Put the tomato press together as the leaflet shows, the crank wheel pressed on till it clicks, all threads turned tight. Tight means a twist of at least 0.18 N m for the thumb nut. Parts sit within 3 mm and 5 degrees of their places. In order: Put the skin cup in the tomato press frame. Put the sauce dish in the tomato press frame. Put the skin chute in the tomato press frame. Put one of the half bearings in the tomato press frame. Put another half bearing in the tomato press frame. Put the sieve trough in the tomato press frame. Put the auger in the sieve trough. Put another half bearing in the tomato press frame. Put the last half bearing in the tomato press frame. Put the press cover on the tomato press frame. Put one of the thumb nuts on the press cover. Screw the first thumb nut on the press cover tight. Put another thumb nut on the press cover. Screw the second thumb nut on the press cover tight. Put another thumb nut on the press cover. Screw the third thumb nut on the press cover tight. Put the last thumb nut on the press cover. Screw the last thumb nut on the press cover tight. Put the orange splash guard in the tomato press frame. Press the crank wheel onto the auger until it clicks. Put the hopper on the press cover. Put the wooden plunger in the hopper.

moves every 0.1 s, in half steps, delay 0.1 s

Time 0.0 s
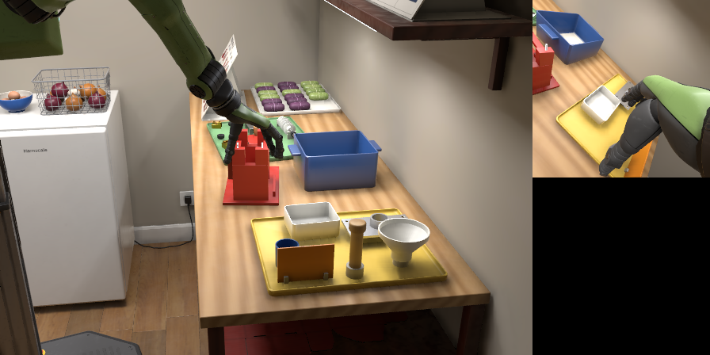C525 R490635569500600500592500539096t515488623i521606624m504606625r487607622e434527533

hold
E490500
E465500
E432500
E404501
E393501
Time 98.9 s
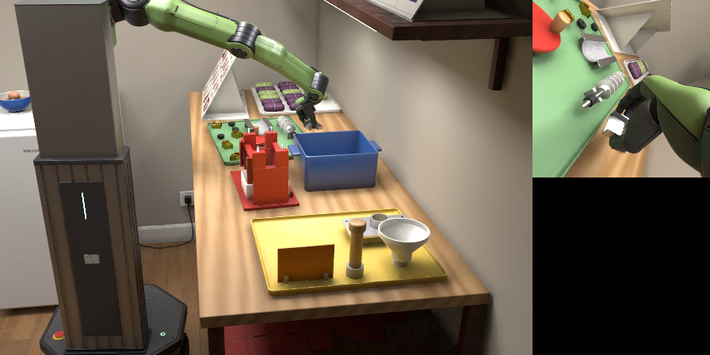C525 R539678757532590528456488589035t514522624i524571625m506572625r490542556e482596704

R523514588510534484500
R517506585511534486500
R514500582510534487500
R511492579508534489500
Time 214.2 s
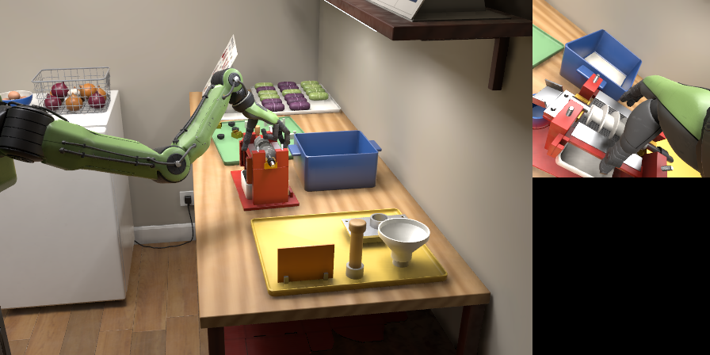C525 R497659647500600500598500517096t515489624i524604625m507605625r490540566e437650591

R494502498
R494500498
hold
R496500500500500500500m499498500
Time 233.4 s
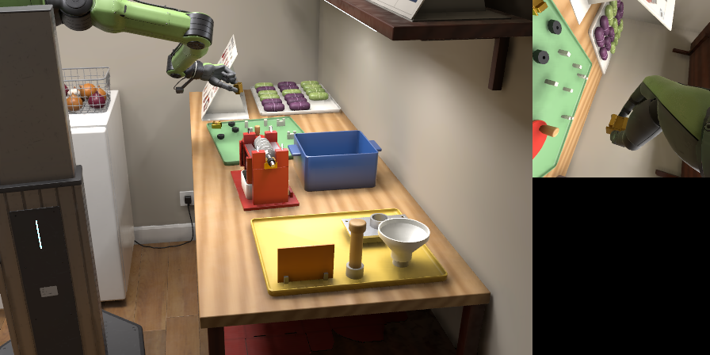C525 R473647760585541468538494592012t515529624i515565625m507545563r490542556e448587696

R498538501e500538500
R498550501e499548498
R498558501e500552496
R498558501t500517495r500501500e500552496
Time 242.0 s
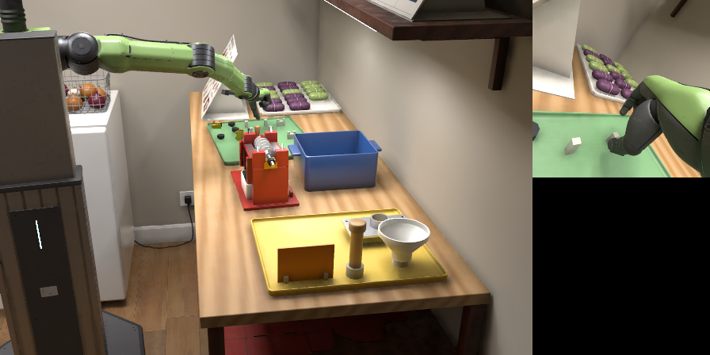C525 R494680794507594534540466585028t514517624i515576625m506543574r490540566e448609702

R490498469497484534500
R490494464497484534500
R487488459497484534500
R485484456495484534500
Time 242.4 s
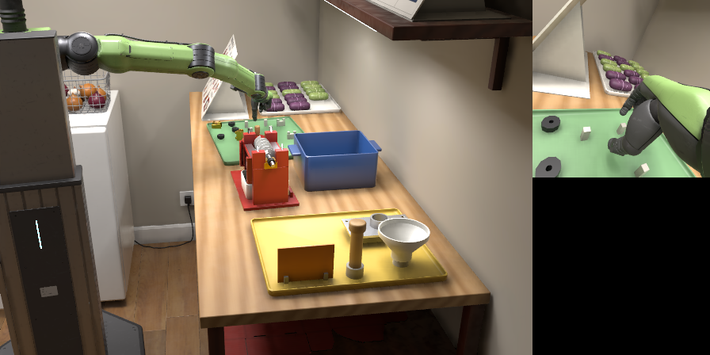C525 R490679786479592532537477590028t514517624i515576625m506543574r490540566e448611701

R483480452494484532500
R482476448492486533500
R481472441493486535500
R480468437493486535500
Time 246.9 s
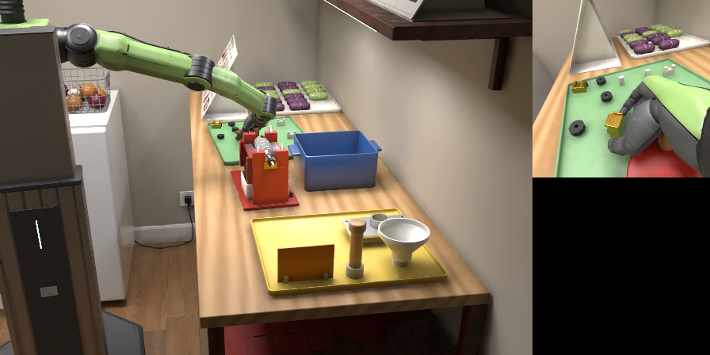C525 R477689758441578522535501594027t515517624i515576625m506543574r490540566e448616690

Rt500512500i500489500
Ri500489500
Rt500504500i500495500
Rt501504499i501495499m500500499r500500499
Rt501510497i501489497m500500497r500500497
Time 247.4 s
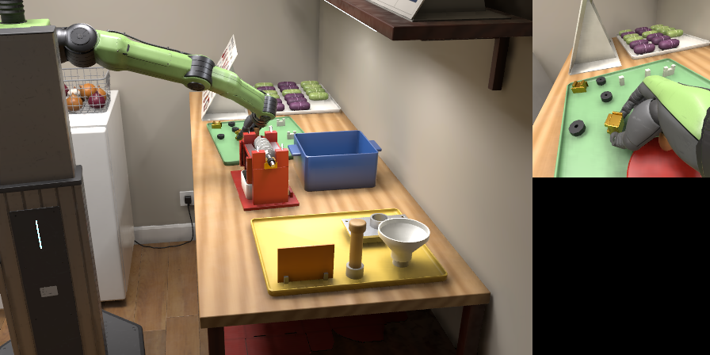C525 R477689758441578522535501594014t515526624i515567625m506543574r490540566e448616690

Rt502517495i502483494
Ri502484495m500500497r500500497
R500498500t502516496i503484495m500500497r500500497
R500484500501498502500m500500497
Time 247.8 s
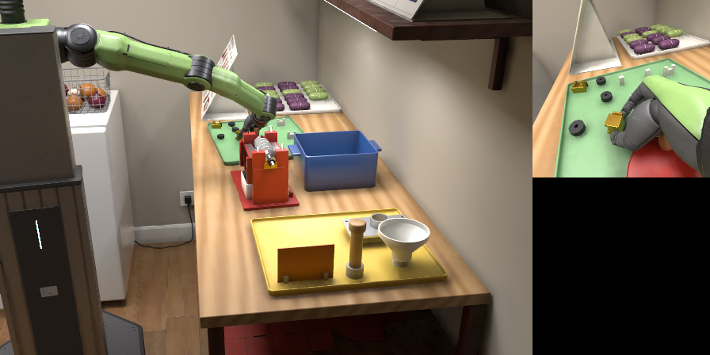C525 R477690758441578522535501594011t515528623i515565624m506543571r490540563e448616690

R501470502500494504500m500500497r500500497
R494458509502486503500m500500497r500500497
R484454517506478499500
R476458526510474494500m500500497r500501497
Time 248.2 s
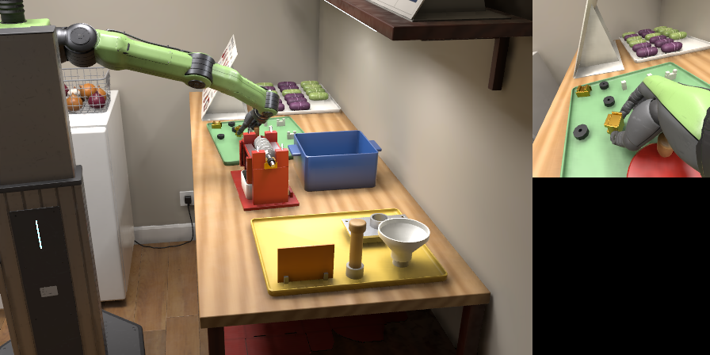C525 R476682760438577518526499597011t515528624i516565625m506543566r490541559e448613693

R471468529514472489500
R469474530515472486500
R471474529517472485500m500501498r499501499
R470472528517472485500
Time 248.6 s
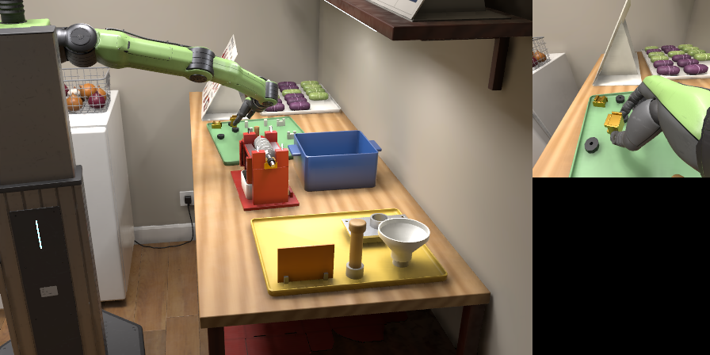C525 R471677765442580514508489599011t515528624i516565625m506543564r490542557e448610696

R469472526518472487500
R469472526518472487500
R469474526518474487500
R471472525518474487500
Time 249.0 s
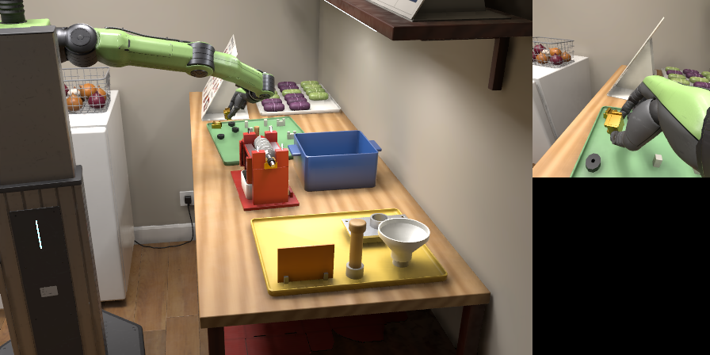C525 R464671772448585513484475596011t515528624i516565625m506544563r489542556e448607699

R470472523518474487500
R471472522518474487500
R470472520518474487500
R470470520519472486500
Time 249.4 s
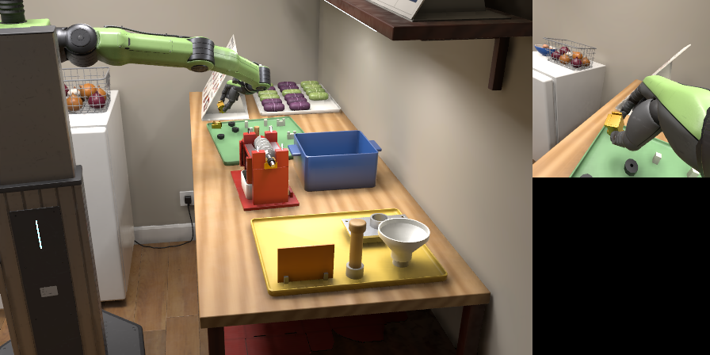C525 R459666776453587514466467588011t515528624i516565625m506544563r489542556e448603702

R470470520520474488500
R469470521520474488500
R471474518519476489500
R482482509512484493500
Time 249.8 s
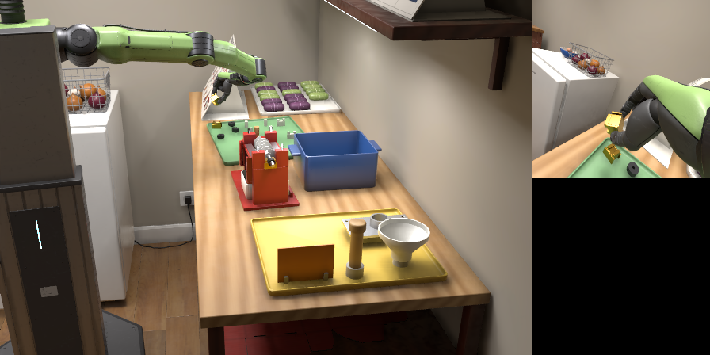C525 R453660781459589519446460574011t515528624i516565625m506544563r489542556e448600705

hold
R500498500
R500500500
hold
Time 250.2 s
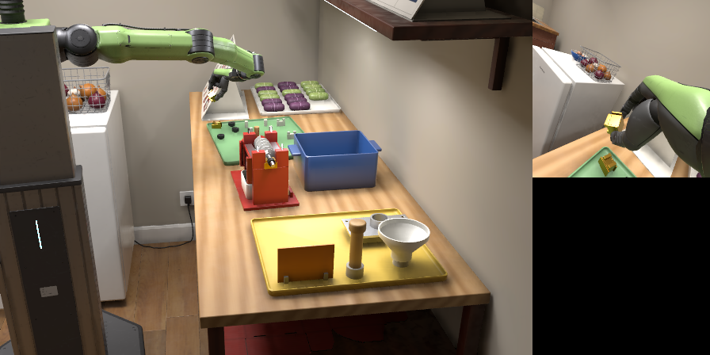C525 R452659782460589520442458570011t515528624i516565625m506544563r489542556e448599705

R500494500e500494500
R500482500e500482500
R500470500e500468500
R497460499e500460500
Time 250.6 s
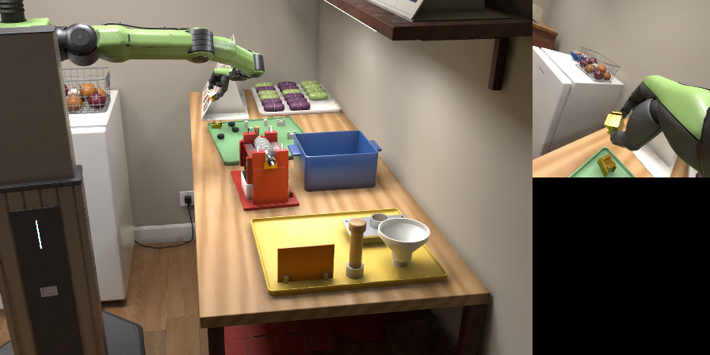C525 R452657782460589520442458570011t515528624i516565625m506544563r489542556e448596705

R497450499e499454503
R499442498e499448503
R499444498e499450503
R499452498e500454500
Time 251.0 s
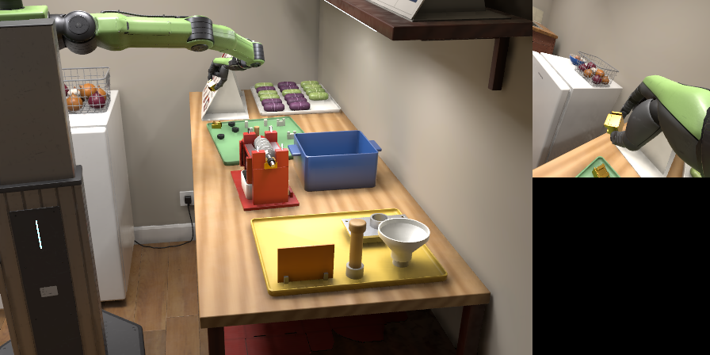C525 R452646782459589520442458570011t515528624i516565625m506544563r489542556e447586705

R499452498t503517495m500501500r500501499e500454500
R499452498e500454500
R497452499e500454500
R497452499e500454500
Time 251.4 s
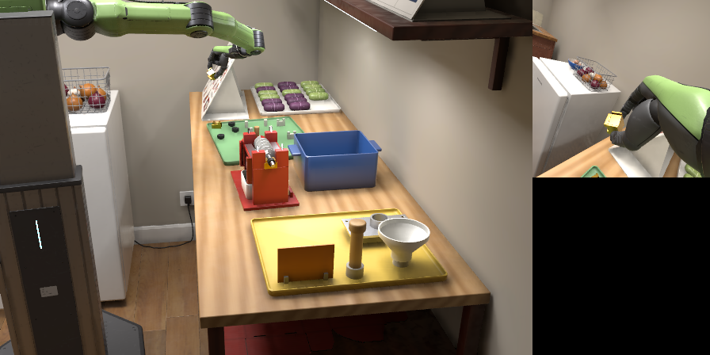C525 R452635782459589520442458570012t516528624i516565625m506545563r489543556e447576705

R499452498e500454500
R499452498e500452500
R499452498e500454500
R497452499e500454500
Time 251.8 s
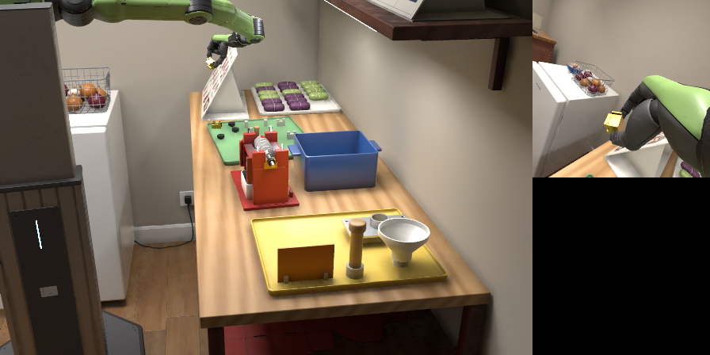C525 R452625782459589520442458570012t516528624i516565625m506545563r489543555e447566705

R497450499e500452500
R499452498e500454500
R499456498e500454500
R499464498e501458497
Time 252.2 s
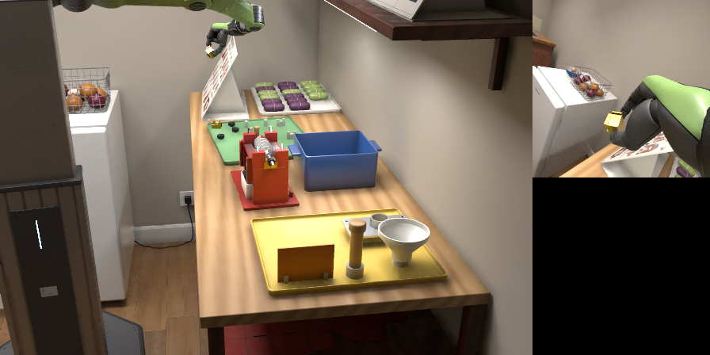C525 R452616782459589520442458570012t516528624i516565625m506545563r489543555e448556705

R499474498e501470497
Re500484500
hold
hold
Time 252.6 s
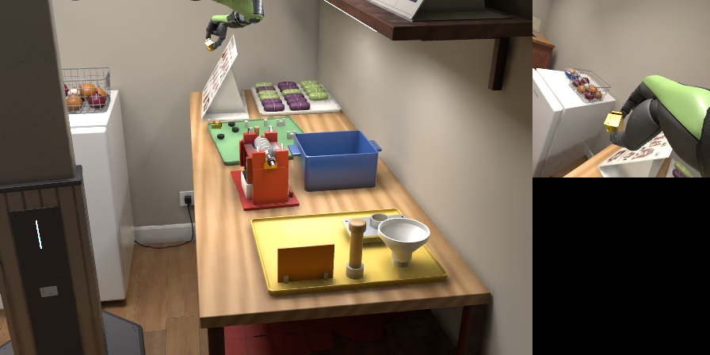C525 R452612781460589520442458570012t516528624i516565625m506545563r489543555e448552705

hold
R498496501
hold
B499500496
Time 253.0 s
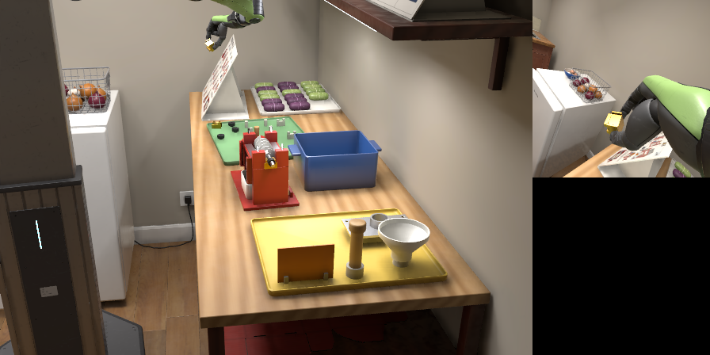C525 R452612782460589520442458570012t516528624i516565625m506545563r489543555e448552705

B496500487
B493500475
R503498493 B490500463
B487501452
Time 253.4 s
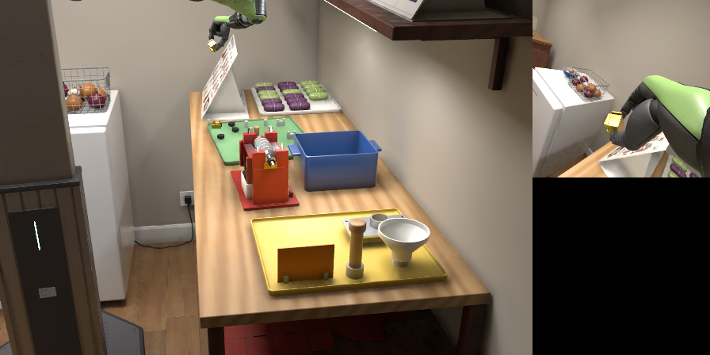C525 R460612772461589522446459574012t516528624i516565625m506545563r489543555e451552695

R503498493 B484501442
B482501434
R502498496 B481501429
B479502424
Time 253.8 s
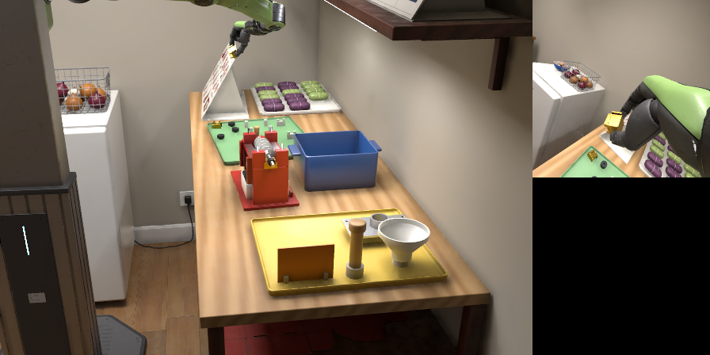C525 R479612743465589528459458581012t516528624i516565625m506545563r489543555e458552665

B478502420
B478502420
B479502422
B479502424
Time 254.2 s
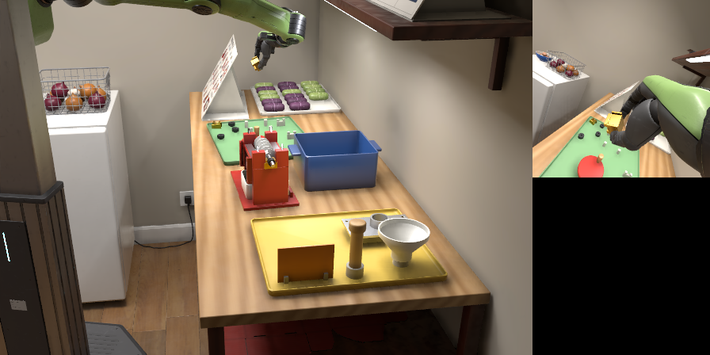C525 R499612690474589537482458589012t516528624i516565625m506545563r489543555e459552625

B480502428
B482501435
B484501443
R499498504 B486501451
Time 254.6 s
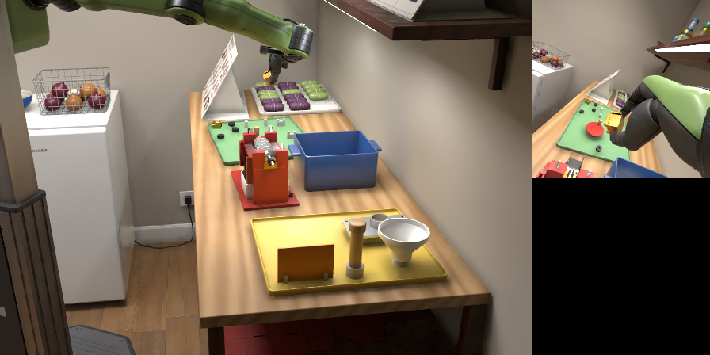C525 R504612653481589541497458591012t516528624i516565625m506545563r489543555e452553593

R498498506498500499500 B489501461
R498498506 B493501473
B496501484
R500500508
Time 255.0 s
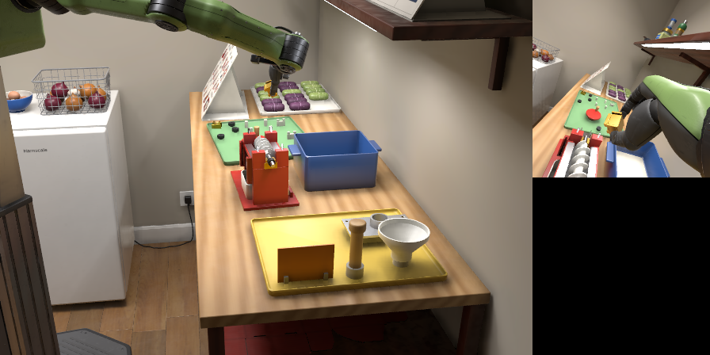C525 R503612631485589542507458591012t516528624i516565625m506545563r489543555e447552579

hold
hold
hold
hold
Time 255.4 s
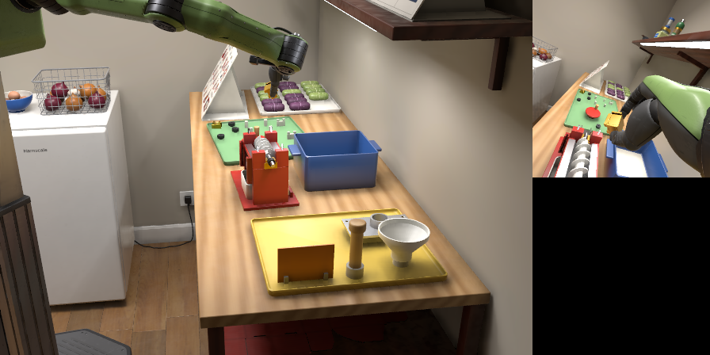C525 R504612631485590542507459591012t516528624i516565625m506545563r489543555e447552579

R502524515502500484500 B500500500
R506548533504502470500
R506560541504504462500
R506554541504504462500
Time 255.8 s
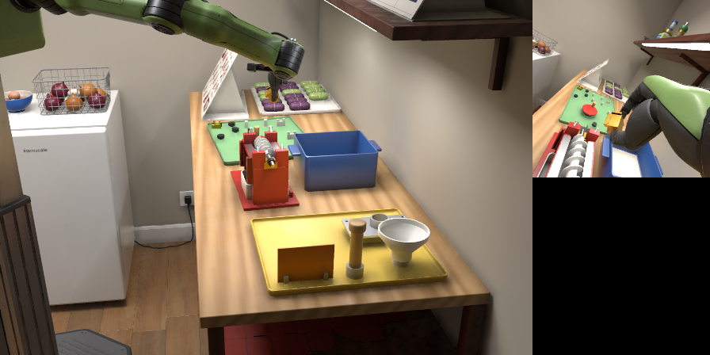C525 R505619635498590543502457590012t516528624i516565625m506545563r489543555e446556577

R503552538502504461500
R501548537500504461500
R498544539497504462500
R496540540495504464500
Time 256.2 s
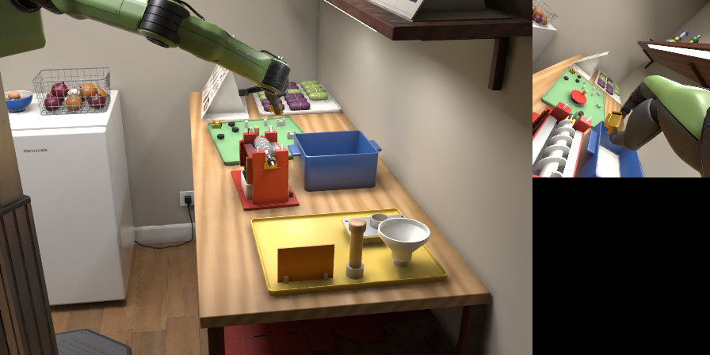C525 R507629643524587544492457590012t516528624i516565625m506545563r489543555e443562574

R492538539493504463500
R490534539491504463500t501517495
R486528538489504462500
R484524537489504464500
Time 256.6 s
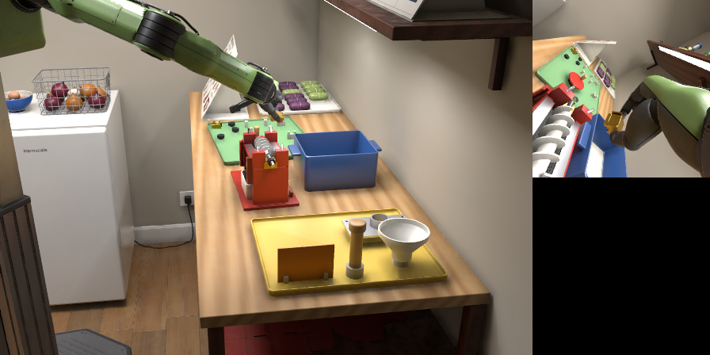C525 R506637651548579538484466593012t516528624i516565625m506545563r489543555e440569572

R481520534486504465500
R479516534484504467500
R475512531482502466500
R472508530482502466500
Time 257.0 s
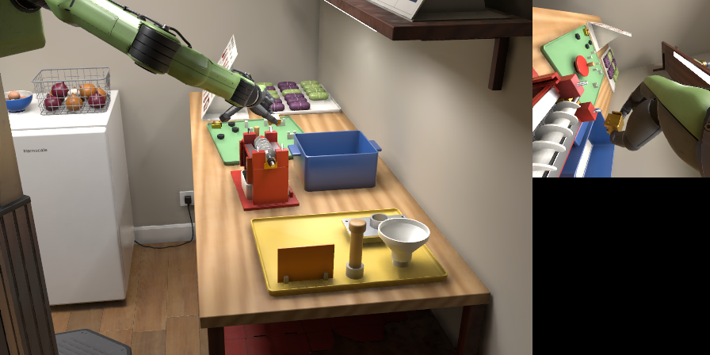C525 R503641658567568528480480596012t516528624i516565625m506545563r489543555e437576572

R470502527479502468500
R467498524477502469500
R463494522475502471500
R462496519475502475500
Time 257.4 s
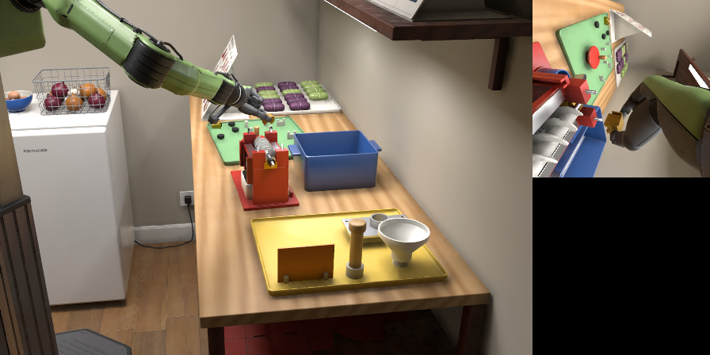C525 R497641663582555517479501598012t516528624i516565625m506545563r489543555e433584572

R472520511484500481500
R486544505492500490500
R496538501
hold
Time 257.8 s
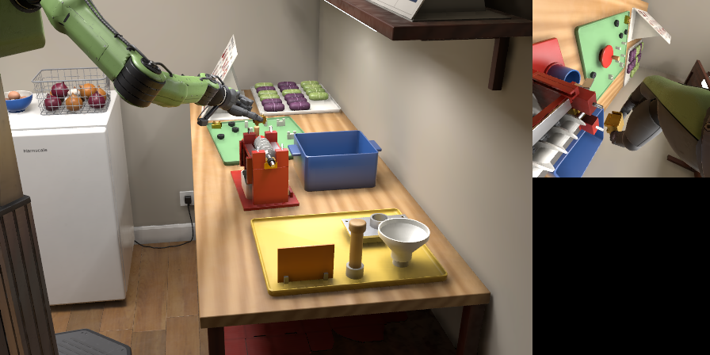C525 R492646665588546511481513597012t516528624i516565625m506545563r489543555e426596574

hold
R498500499
hold
R501506502500504500500
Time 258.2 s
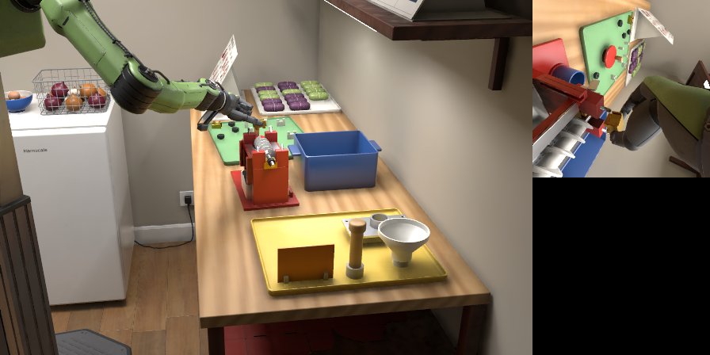C525 R492647665588546511481513597012t516528624i516565625m506545563r489543555e425596574

R503510503500506500500
R501512504
R498510501
R494508498499500502500
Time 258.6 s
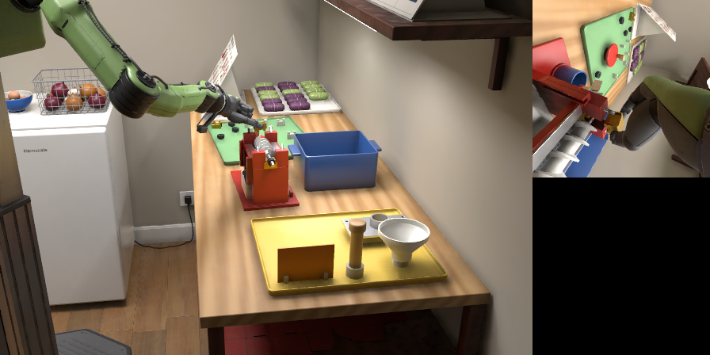C525 R493649665588546509483513598012t516528624i516565625m506545563r489543555e423600576

R492508498
R494506500
R498504501
R502506501
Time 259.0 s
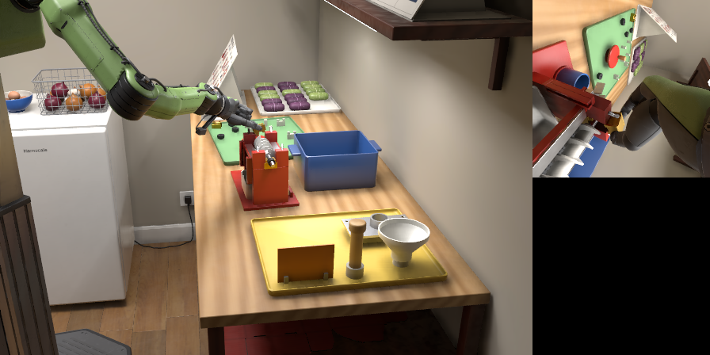C525 R492650665588547509483513598012t515528624i516565625m506545563r489543555e423601576

R504506501500500500500
R502508501
R502506501500500500500
R502504499
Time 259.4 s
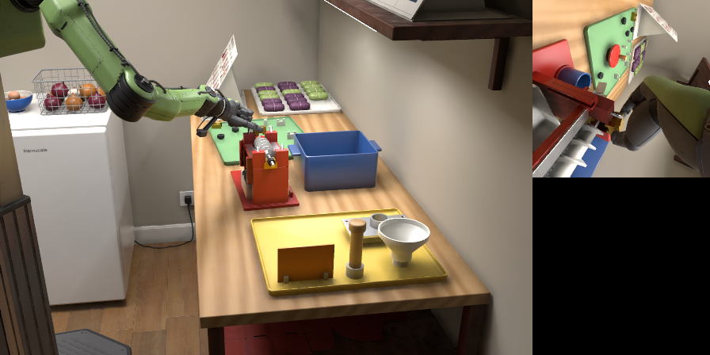C525 R492652665588546509483513598012t514529624i516565625m506545563r489543555e422602577

R501502496
R501502496
R501500496
R501502496505500503500
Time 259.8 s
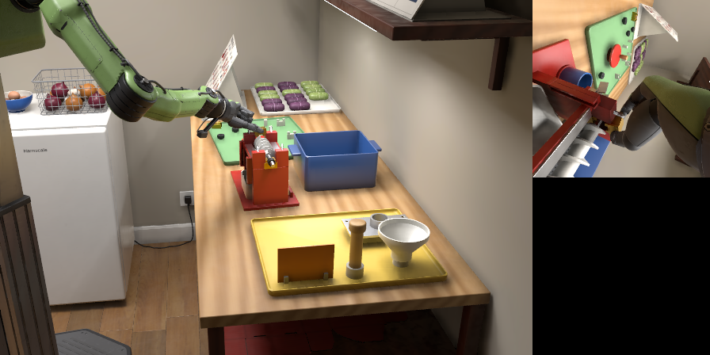C525 R493652665588547509483513598012t516529624i516565625m506545563r489543555e422602576

R502502499511500507500
R502502499514500510500
R502500499515500512500
R502500499
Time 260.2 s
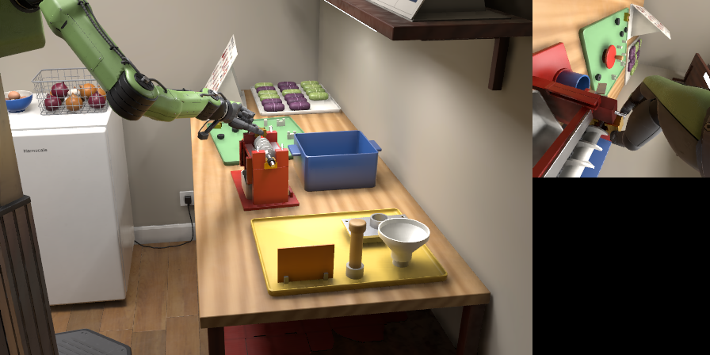C525 R493653664584552514483501599012t516529624i516565625m506545563r489543555e423600575

R502500501503500503500
hold
hold
hold
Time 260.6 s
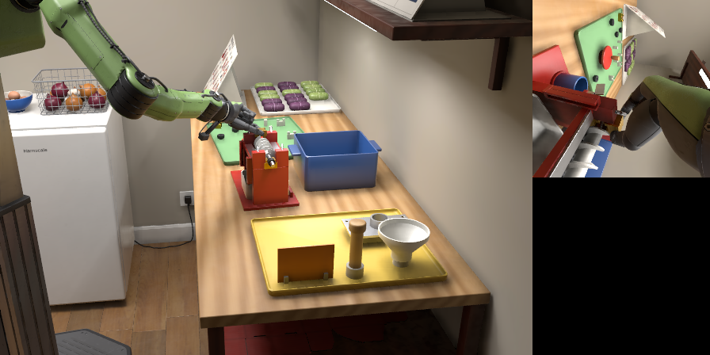C525 R493653664584552514483501599012t516529624i516565625m506545563r489543555e423600575

hold
R499500502
hold
hold
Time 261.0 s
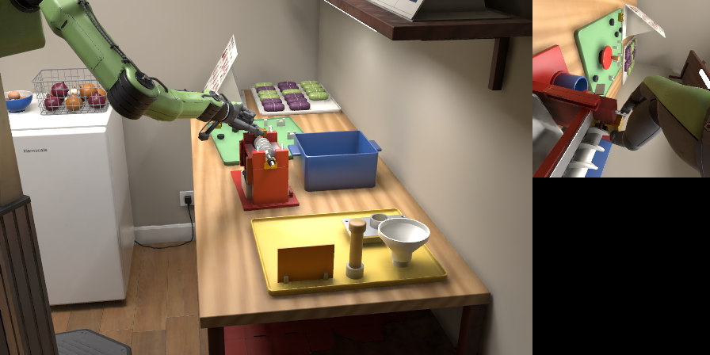C525 R493653664584552514483501599012t516529624i516565625m506545563r489543555e423600575

R502500501t501513496i501488497
Rt500504499i500496499
Rt500499500i500501500
R499500502500500500500t500498500i500502500
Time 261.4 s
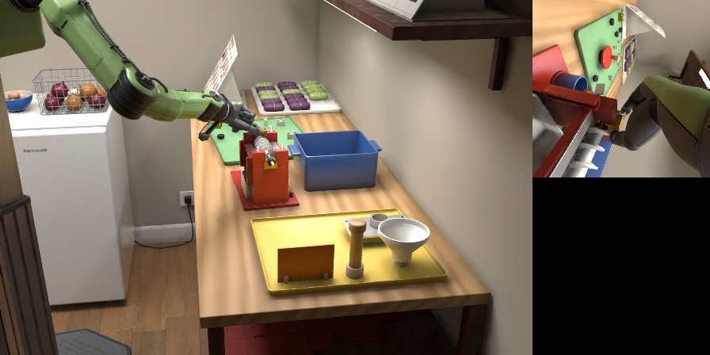C525 R493653664584552514483501599014t516527624i516567625m506545563r489543555e423600575

Rt500497500i500503500
R500500500t500497500i500503500
Rt500496500m500499504r500498504
Rt500496500i500502500m500500506r501497506
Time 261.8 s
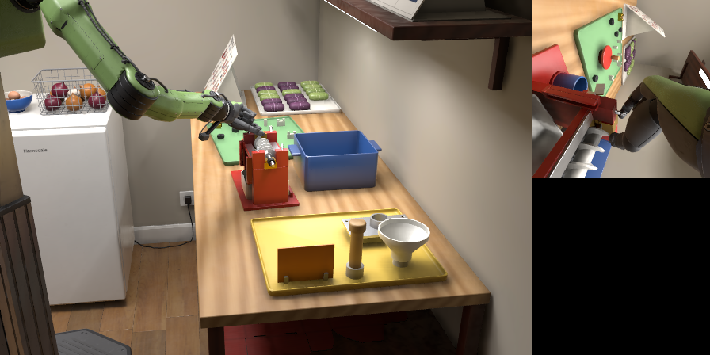C525 R493653664584552514483501599018t516524624i516570625m506545564r489543556e423600576

Rt499497500i499502500m500500506r501498507
Rm500500506r500499506
R500498500m500499505r500500505
R500490500
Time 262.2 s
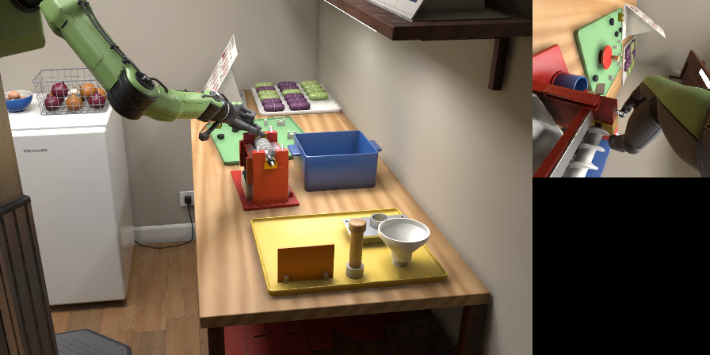C525 R493653664584552514483501599021t515522624i515572625m506544571r490540564e423600575

R500480500m500500502
R500472500499500502500m500500502
R498468499499500502500
R498478499
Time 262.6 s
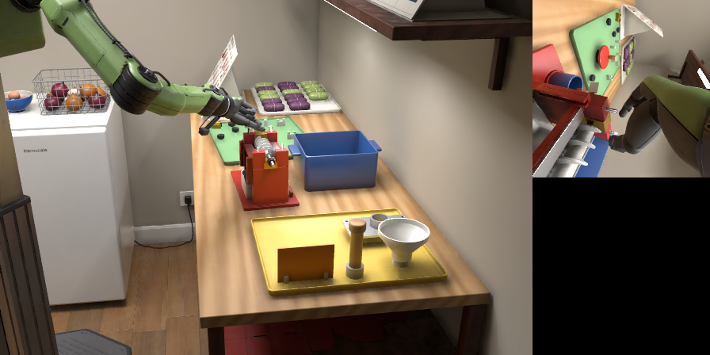C525 R493648664583553514483501599021t515522624i515572625m506544574r490540566e426595574

hold
hold
hold
R502478501498500499500t500496500i500504500
R502458499496500501500
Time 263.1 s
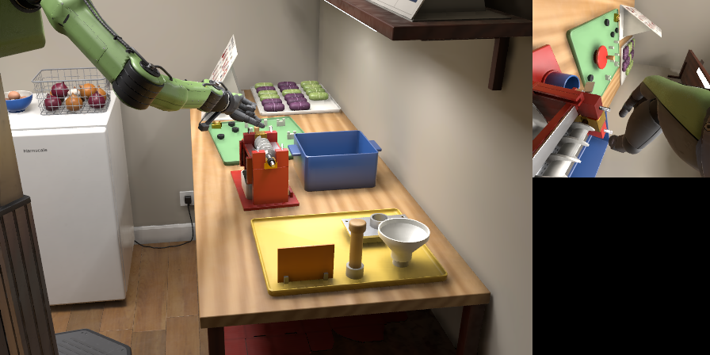C525 R493647664583554514483501599021t515521624i515572625m506544574r490540566e428592573

R500452494486502496500
R493464488480502491500
R489482485473502485500
R489498481470502480500
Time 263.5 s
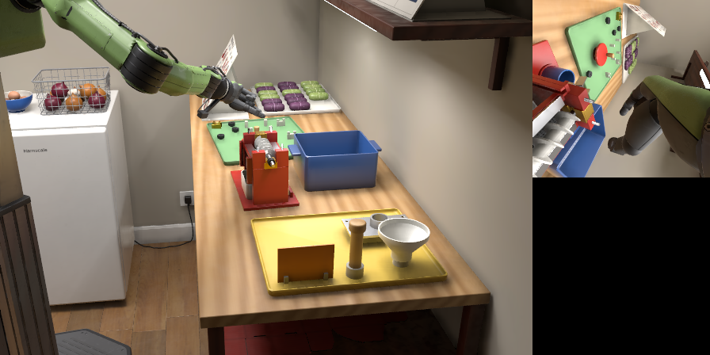C525 R493638662586551507484513598027t515518624i515576625m506544574r490540566e434582571

R487506478468502479500
R487506478468500481500
R485506478467500483500
R483504477467498485500
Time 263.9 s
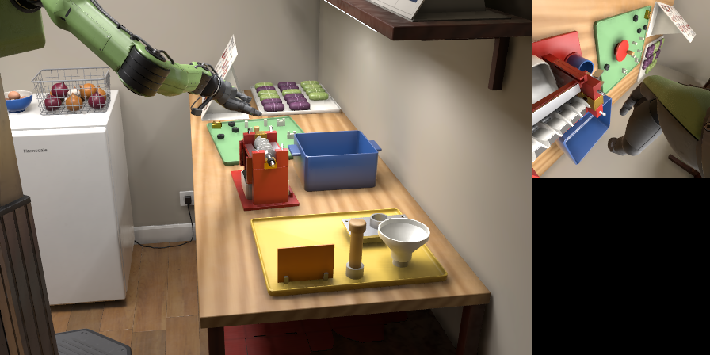C525 R491638657592539496488537592027t515518624i515576625m506544574r490540566e430587571

R481504477464498487500
R479502476464498489500
R477502476465498491500
R477500476465496493500
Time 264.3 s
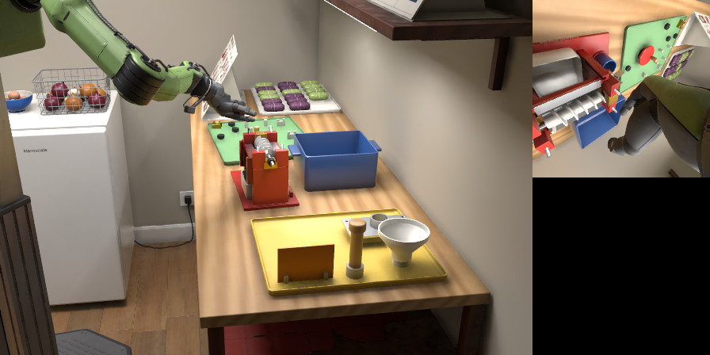C525 R486639652595527488491563577027t515518624i515576625m506544574r490540566e427592571

R475502475463496492500
R474502475462496494500
R473502476464494497500
R473504478465492499500
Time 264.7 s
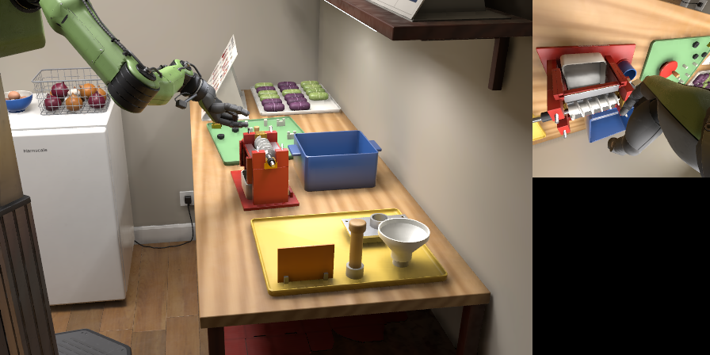C525 R482639647597521486492579560027t515518624i515576625m506544574r490540566e423596572

R471506478465492501500
R469508477464492503500
R469510477464490505500
R468512479466490506500
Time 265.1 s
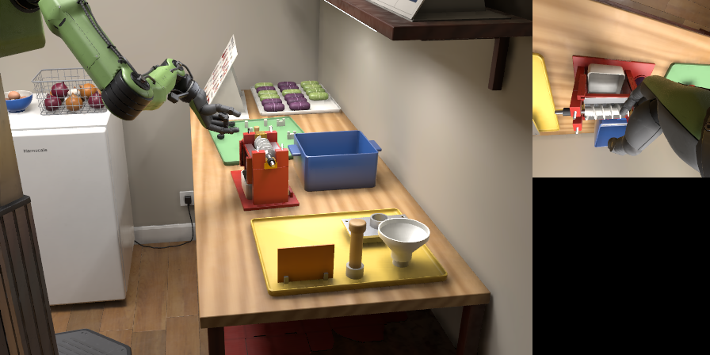C525 R475640642597519487487592537027t515518624i515576625m506544574r490540566e419601572

R468514481467488508500
R468518481466486510500
R466520481468486512500
R465520483468486512500
